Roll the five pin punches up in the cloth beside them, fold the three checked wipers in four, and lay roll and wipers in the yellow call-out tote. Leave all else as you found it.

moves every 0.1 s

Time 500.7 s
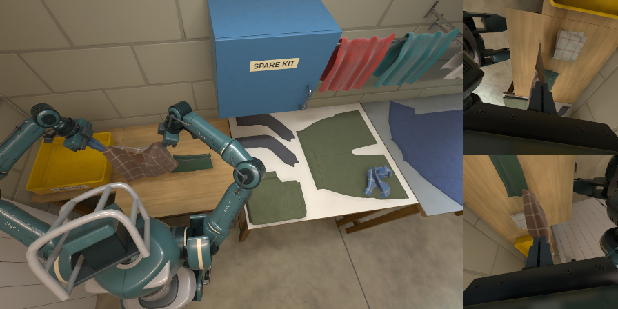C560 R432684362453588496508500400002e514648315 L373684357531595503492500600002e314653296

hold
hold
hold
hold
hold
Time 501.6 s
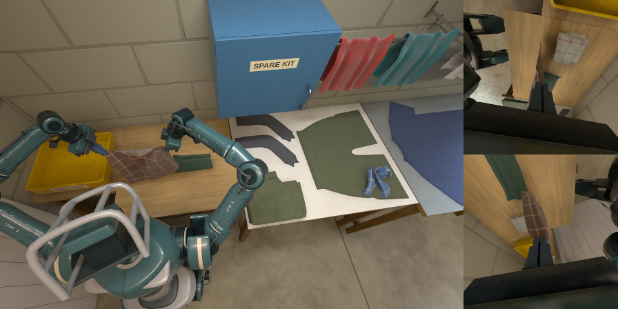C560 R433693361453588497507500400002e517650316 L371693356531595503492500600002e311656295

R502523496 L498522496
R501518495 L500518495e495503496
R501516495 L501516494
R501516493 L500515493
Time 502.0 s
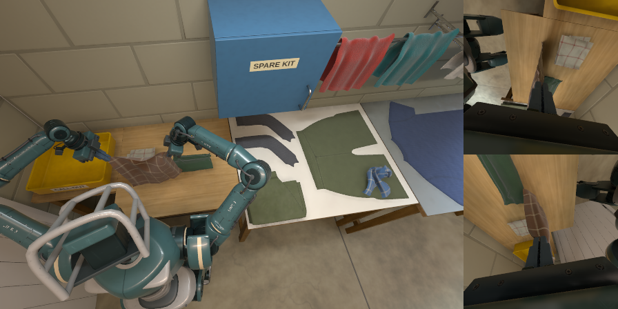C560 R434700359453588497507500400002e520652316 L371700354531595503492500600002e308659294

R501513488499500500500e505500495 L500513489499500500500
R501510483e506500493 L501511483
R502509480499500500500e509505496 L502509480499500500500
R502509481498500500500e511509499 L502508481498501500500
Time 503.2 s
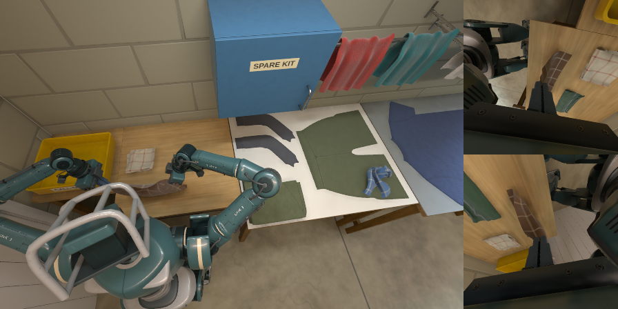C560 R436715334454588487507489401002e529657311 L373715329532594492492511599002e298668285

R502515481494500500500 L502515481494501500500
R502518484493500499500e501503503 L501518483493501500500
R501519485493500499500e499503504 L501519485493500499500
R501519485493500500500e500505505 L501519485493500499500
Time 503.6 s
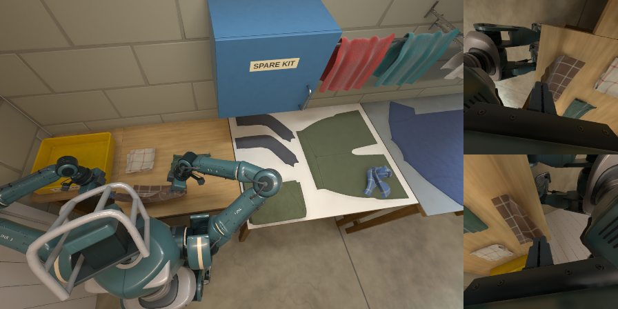C560 R436722326455586478507479402002e530659312 L374722321532593483493520598002e296672284

R502519485493500500500 L502519485493500499500
R502519486493500499500 L502518486493500499500
R501520490493500499500e499511512 L501519490493500500500
R500520494494500499500e500516514 L500520494494500500500
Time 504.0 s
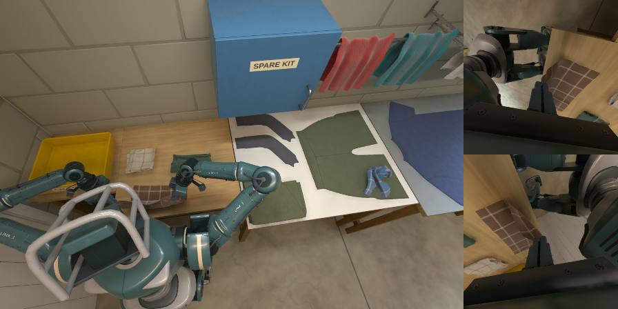C560 R437732320455584468507468406002e530663316 L374732315533590472493532595002e295675286

R500521496494500500500 L500521496494500499500
R500519496495500500500 L500520496495500499500
R500512497 L500512497497500500500
R501504499499500500500
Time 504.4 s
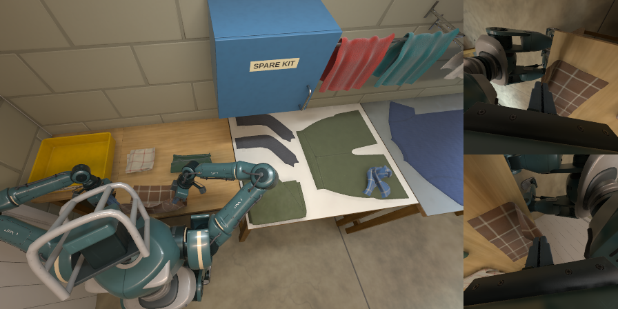C560 R437739318455582464507463407002e529668320 L374739314534588467493538592002e295678288

L500500500
R500500500
hold
hold
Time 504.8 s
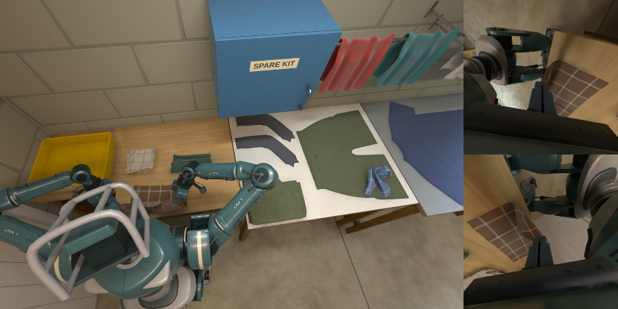C560 R437739318455582463507463408002e530668320 L374739314533588467493537592002e295678288

hold
hold
hold
hold
R501506507498500499500 L500506510498500500500
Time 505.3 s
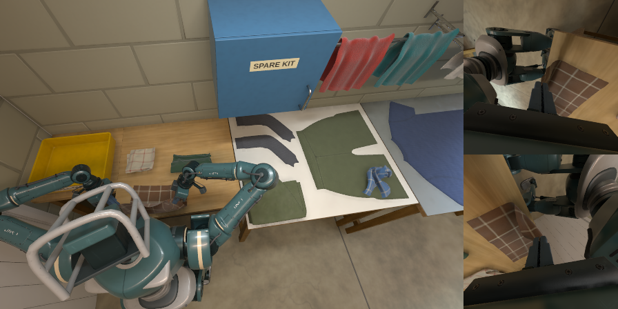C560 R437739318455582464507463408002e530668320 L374739314533588467493537592002e295678288

R502513513496500499500e499514511 L501512521496500499500e506504522
R503516516495500500500e501521513 L501516526495500499500
R503516516495500500500e499519512 L501516525495500500500
R502518519496500500500 L501517524496500500500
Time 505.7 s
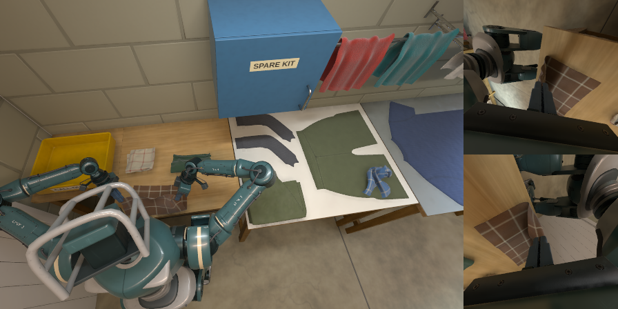C560 R438745325456579458507456410002e529675326 L375745324534586461493544590002e299679299

R501520523496500499500 L501519525496500499500
R501520525495501499500 L501520525496499499500e510516523
R502521525495500500500 L501521524496499500500e510519523
R502520521496500500500 L500520520496500500500
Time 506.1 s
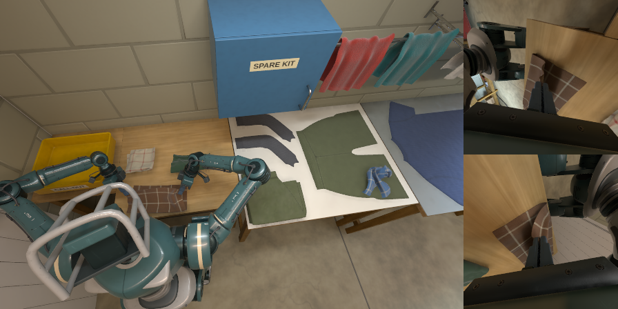C560 R439754335456576452507450414002e525682332 L375754334535583455493550587002e304685309

R501518517497500499500 L500518517496500500500
R500518515497500499500 L500518515497500500500
R500517514497500500500 L500517514497500499500
R500515510 L500514511
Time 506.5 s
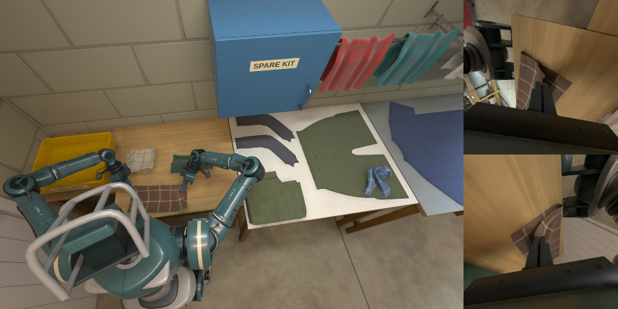C560 R439762342457574449507446416002e521688337 L375762341535580451494554584002e309690316

R500512506499501500500 L500512507499500500500
R499510504499500500500 L500511504499500500500
R499510504499500500500 L500510504
R500506503 L500506503
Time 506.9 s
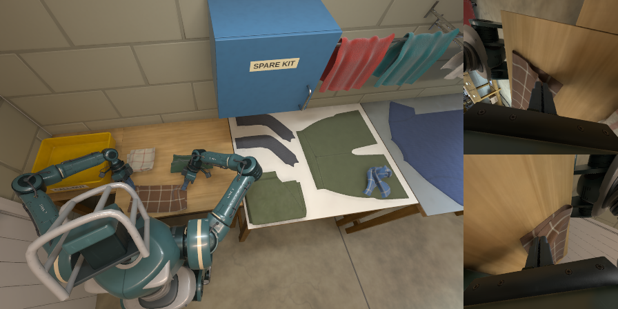C560 R439767344457573448507445417002e519691338 L375767343535579450494556583002e311693319

R500502501
hold
hold
R504500501
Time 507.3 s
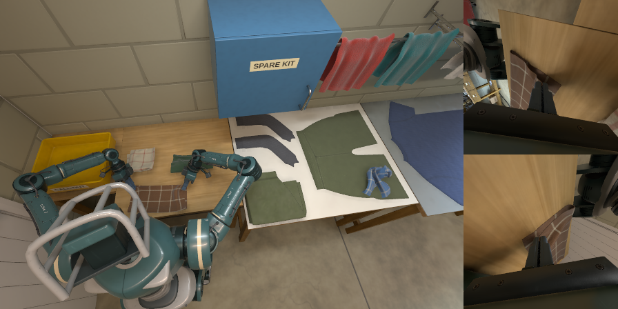C560 R439768345457573448506445417002e519692339 L375768344535579450494556583002e311693319

R508499502499500500510 L500499501500500500510
R507499503 L499499501
R503499502500500500517 L499499501499500500516
R500498501 L499498501
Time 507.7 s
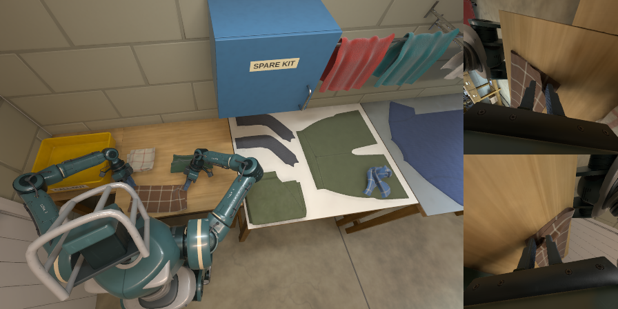C560 R441767346457573447506444417023e521692338 L375767344535579449494556583023e311693319

R500498502 L499498502500500500500
R502499507 L497498507
R505499513e496498502 L495499512
R506499515 L494500515
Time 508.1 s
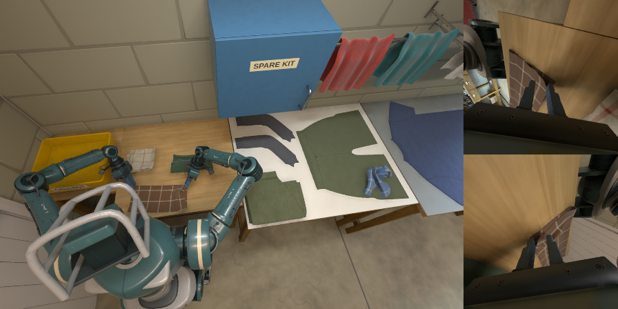C560 R443767349457573447506444417023e520691338 L373766348535579449494556583023e312693320

R506497515 L493498514
R507489511 L494489511
R509480508500500500503 L494481508500500500503
R510475507 L494477506
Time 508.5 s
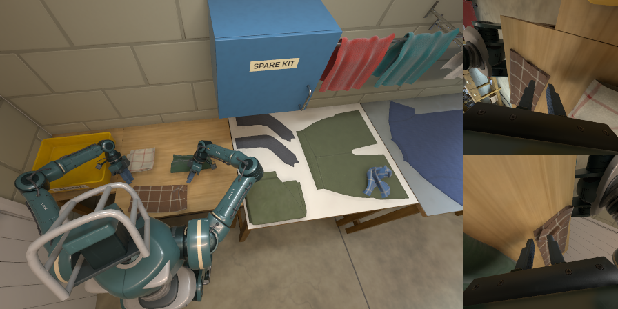C560 R446762354456573447506444417026e521690337 L371762352535579449494556583024e313692321

R510477505501500499500 L495479505501501500506
R513482502505499496500 L502487500503507500500
R517487499509497493500 L509496493506514499503
R519488498511497492500 L513499491507517498500
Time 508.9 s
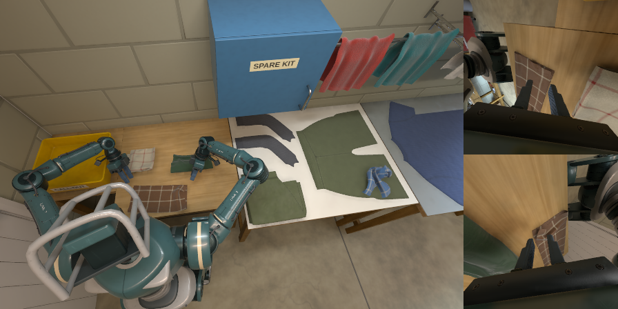C560 R452754355462579452505450413026e524684333 L372756352530581450503552585033e313690320

R518489498511497492503e514489485 L513500491507517498504
R518489498511497492500e514492485 L513500491507516498500
R518489498512497492500 L513500492507516498503
R519488498512497492500 L513500492507517498500
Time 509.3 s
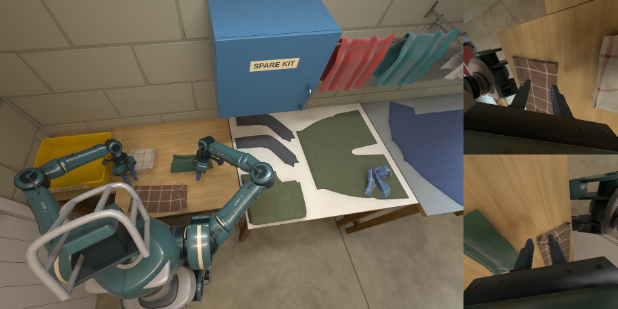C560 R461748354475591468504468405029e530679326 L378756348519586453530541586040e316688322

R519488499511498492500e513497485 L513500491507517498503
R518488499511498492500 L513499492507516498500e506493503
R518488498511497492503 L513499492507516498504e508491504
R519487498512497492500 L513499492508517498500e508492504
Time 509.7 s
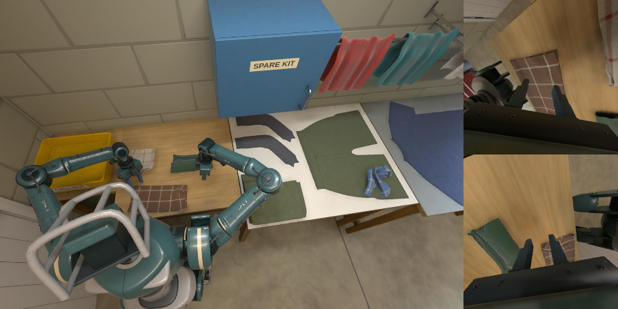C560 R468743353486597481504482402032e535676319 L383756345511590458550531581047e319685324

R519487499512497492500 L513500492507517498503
R519487499511497492500 L513500493507516498500
R517488499510498492500 L513500493507516498503
R510493499506499495500 L514499492507517498500
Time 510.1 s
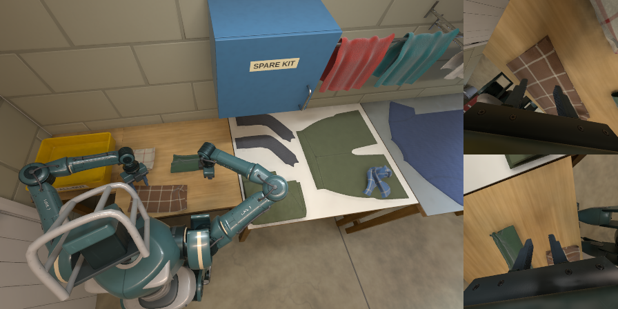C560 R476738352498600498507498400032e540675312 L389756341505594466570521568053e322684326

L514499492507517498504
R500500500 L514499493507516498500
R500500500500500500500 L514499494508516498503
L514500493508517498500
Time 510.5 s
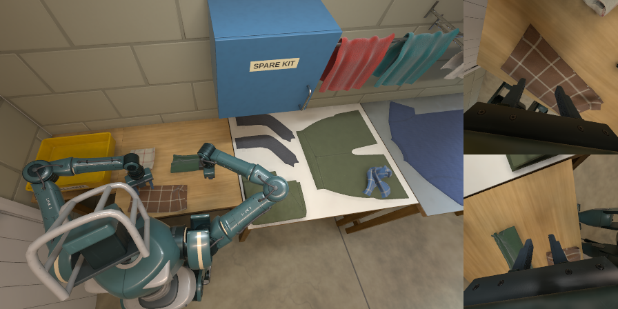C560 R477737352500600500507500400032e540675312 L396755337500598478587511548060e326682328

L514500493507517498504
L514499493507516498500
L514499493507516498503e511492503
L515499493507517498500
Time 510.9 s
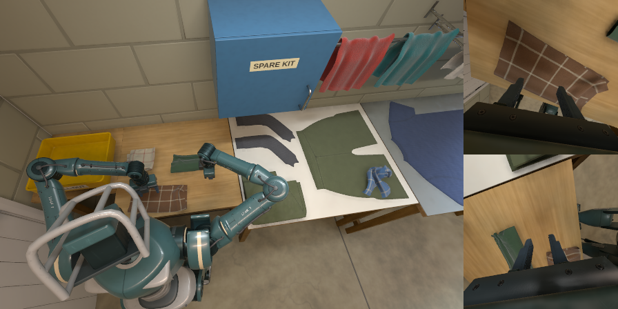C560 R477737352500600500507500400032e540675312 L402755334499599488596505528067e331680329

L515499493507517498503
L515499493507516498500
L513499493507515498500
L508499496504509499500
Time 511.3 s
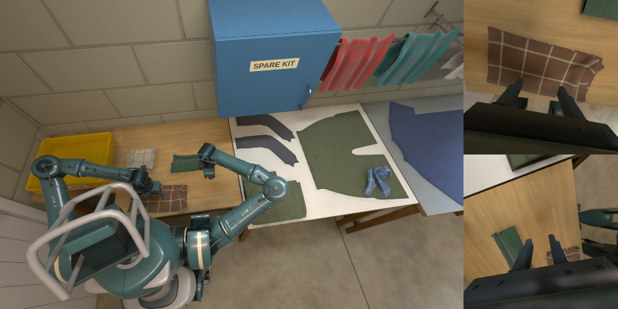C560 R477737352500600500507500400032e540675312 L409754331500600500600500502070e336678331

L503500499501503500500
hold
hold
hold
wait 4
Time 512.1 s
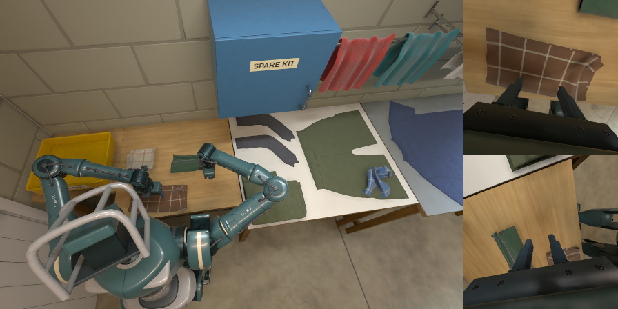C560 R477737352500600500507500400032e540675312 L409754331500600500600500501070e337677331

L501514502
L503529504
L503535505
L503532505e508517508
